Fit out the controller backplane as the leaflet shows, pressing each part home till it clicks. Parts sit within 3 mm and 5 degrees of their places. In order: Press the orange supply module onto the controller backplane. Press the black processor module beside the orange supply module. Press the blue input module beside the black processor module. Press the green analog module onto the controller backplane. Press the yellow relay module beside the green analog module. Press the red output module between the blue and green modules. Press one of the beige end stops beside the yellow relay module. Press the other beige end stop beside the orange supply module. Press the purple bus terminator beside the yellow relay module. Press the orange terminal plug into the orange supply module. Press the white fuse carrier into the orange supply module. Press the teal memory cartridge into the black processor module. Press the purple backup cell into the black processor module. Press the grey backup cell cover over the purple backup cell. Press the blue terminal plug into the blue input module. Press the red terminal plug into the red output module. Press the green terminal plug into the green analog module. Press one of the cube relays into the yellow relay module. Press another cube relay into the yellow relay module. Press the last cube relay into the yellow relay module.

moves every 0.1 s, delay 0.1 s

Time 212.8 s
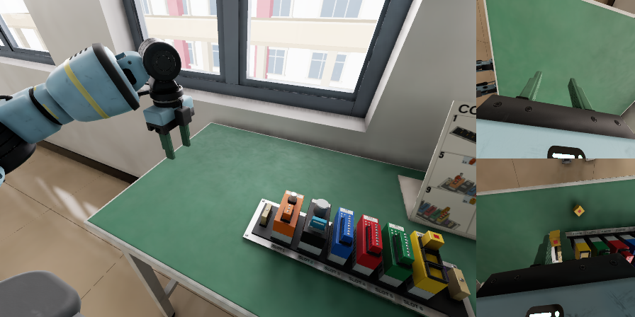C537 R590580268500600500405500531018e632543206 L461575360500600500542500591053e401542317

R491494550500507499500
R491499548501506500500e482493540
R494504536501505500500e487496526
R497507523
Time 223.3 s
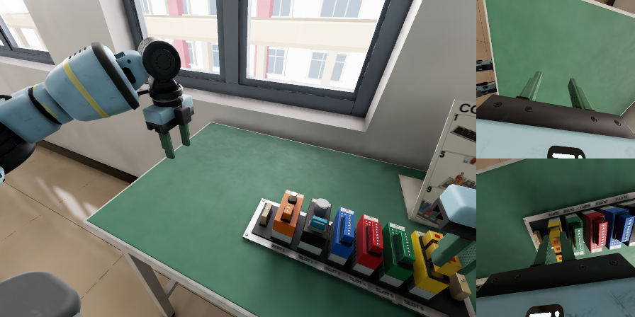C537 R582579289500600500410500543018e625541227 L461575360500600500542500591053e401542317

R500505499499500500500
R500505500
R500505500
R500506500
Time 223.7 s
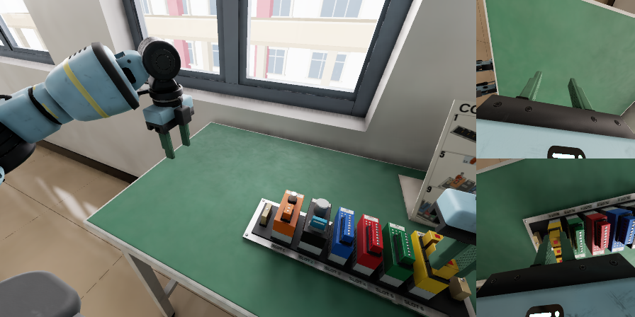C537 R582581289500600499410500543018e625542227 L461575360500600500542500591053e401542317

R500508500
R500509500
R500511500
R500512500
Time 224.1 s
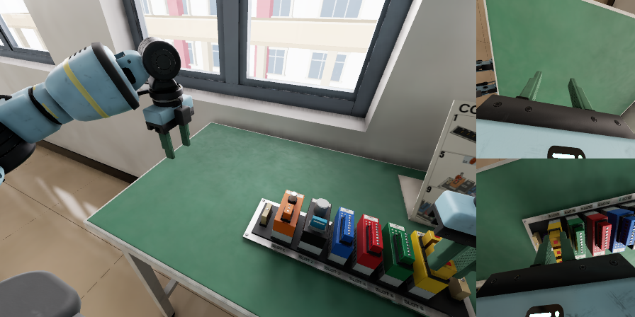C537 R582582289500600500410500543018e625543227 L461575360501600500542500591053e402542317

R500512500
R500512500
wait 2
R500507500
R500502500499500500510
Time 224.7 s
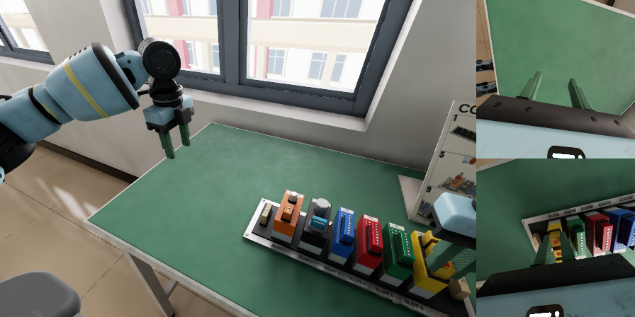C537 R582583289500600500410500543018e625544227 L461575360501600500542500591053e402542317

R500501500
hold
hold
R500498500
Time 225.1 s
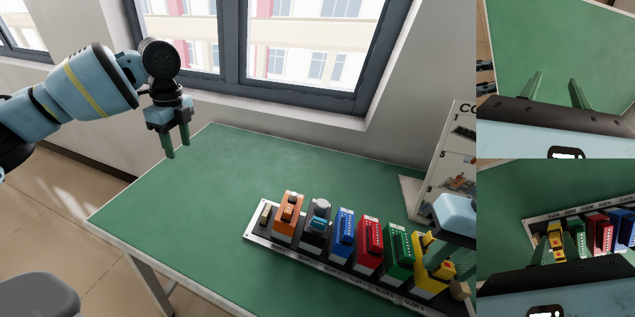C537 R582583289500600499410501543028e625543226 L461575360500600500542500591053e401542317

R500490500
R499480501500500500540
R492469503500500500540e495481507
R484462504500500500540e491468510 Le500501500
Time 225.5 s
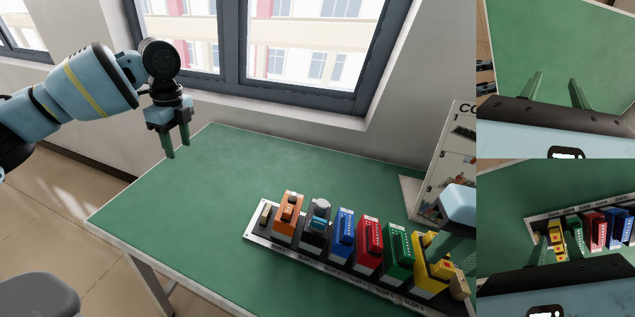C537 R582577289500600499410501543042e624542227 L461575360500600500542500591053e401542317

R476464506500500500540e487468514
R472470507500500500540e484468515
R477478506500500500532e487476511
R484484504e491485507
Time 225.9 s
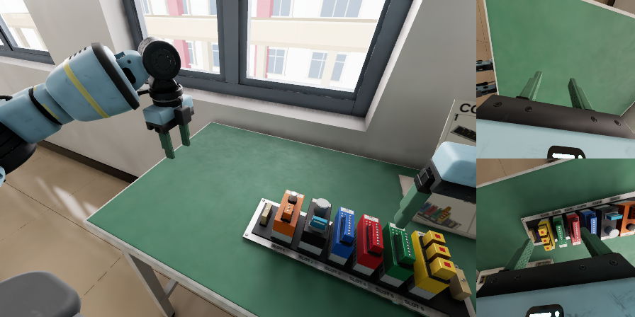C537 R571562291501600500409501542099e619528233 L461575360500600500542500591053e402542317

R491492502
R494495501
hold
hold
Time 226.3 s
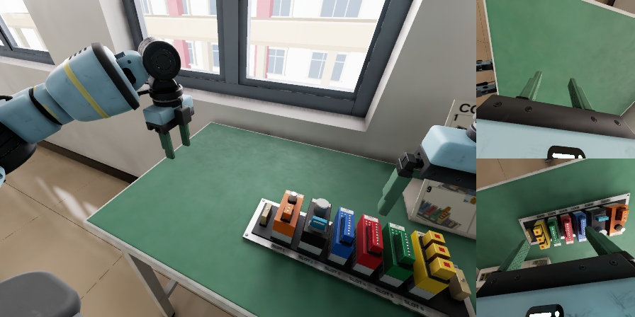C537 R567559292500600500409501542110e616524236 L461575360500600500542500591053e401542317

hold
hold
hold
hold
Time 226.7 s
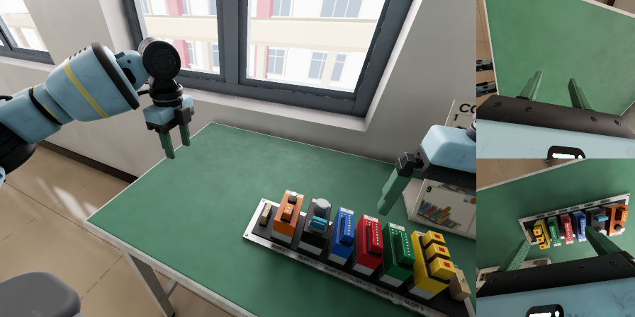C537 R567559292500600500409501542110e616524236 L461575360500600500542500591053e401542317

hold
hold
hold
hold
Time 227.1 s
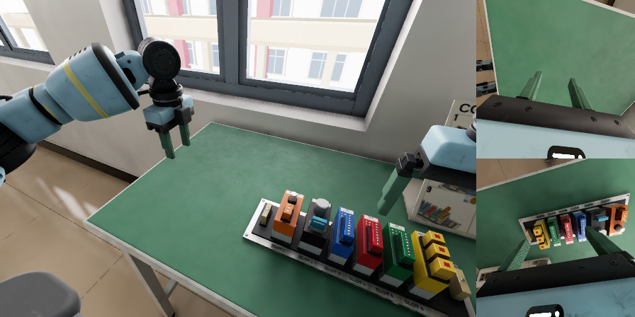C537 R567559292500600500409501542110e616524236 L461575360500600500542500591053e401542317

done
